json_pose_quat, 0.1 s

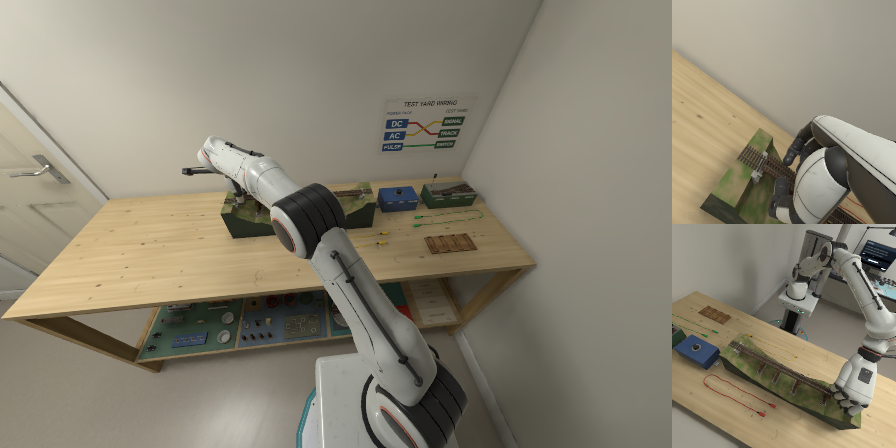R 749 435 157, 0 1 -100, 100 1 0, 11, tips 24 44 154, 25 89 156, 9 62 97, -14 59 86, -30 57 78. Base. Camera 22 150 725, 69 -7 -72, -10 -99 0
{"arm": {"position": [0.749, 0.435, 0.157], "rotation": [0.001, -0.703, -0.712, -0.003], "gripper": 0.011, "thumb": [0.024, 0.044, 0.154], "index": [0.025, 0.089, 0.156], "middle": [0.009, 0.062, 0.097], "ring": [-0.014, 0.059, 0.086], "little": [-0.030, 0.057, 0.078]}, "base": [0.000, 0.000, 0.000]}

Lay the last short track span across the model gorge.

{"arm": {"position": [0.749, 0.434, 0.153], "rotation": [-0.005, -0.699, -0.715, -0.001], "gripper": 0.000, "thumb": [0.025, 0.047, 0.153], "index": [0.025, 0.086, 0.155], "middle": [0.009, 0.063, 0.097], "little": [-0.030, 0.057, 0.079]}}
